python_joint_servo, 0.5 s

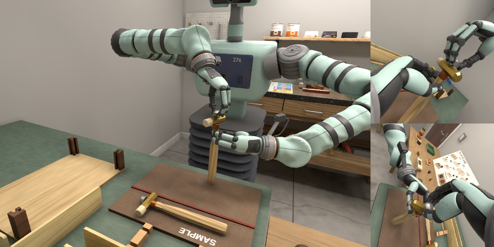R joints 96 39 -71 104 94 -70 57, 454 72 1091, 2 3 -100, 59 81 4, 14, tips 13 26 104, 20 52 105, 6 53 105. L joints 62 65 -84 104 40 39 95, 456 78 1030, -27 -96 0, -96 27 -12, 10, tips 15 -29 105, 19 -53 105, 5 -50 105. Torso joints 278. Base. Camera 993 223 1260, -86 -39 -35, -42 91 3
right.servo_j([1.681, 0.672, -1.235, 1.818, 1.636, -1.217, 1.001])
right.gripper.move(0.014)
right.move_thumb(0.013, 0.026, 0.104)
right.move_index(0.020, 0.052, 0.105)
right.move_middle(0.006, 0.053, 0.105)
left.servo_j([1.077, 1.142, -1.475, 1.820, 0.699, 0.684, 1.653])
left.gripper.move(0.010)
left.move_thumb(0.015, -0.029, 0.105)
left.move_index(0.019, -0.053, 0.105)
left.move_middle(0.005, -0.050, 0.105)
torso.move(0.278)
base.move(0.000, 0.000, 0.000)

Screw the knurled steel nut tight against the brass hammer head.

right.servo_j([2.060, 0.449, -1.560, 1.740, 1.820, -1.750, 2.419])
right.gripper.move(0.000)
right.move_thumb(0.014, 0.036, 0.101)
right.move_index(0.019, 0.047, 0.104)
right.move_middle(0.005, 0.048, 0.103)
left.servo_j([1.078, 1.143, -1.476, 1.818, 0.699, 0.684, 1.655])
left.gripper.move(0.000)
left.move_thumb(0.016, -0.053, 0.094)
left.move_index(0.018, -0.041, 0.101)
left.move_middle(0.004, -0.038, 0.099)
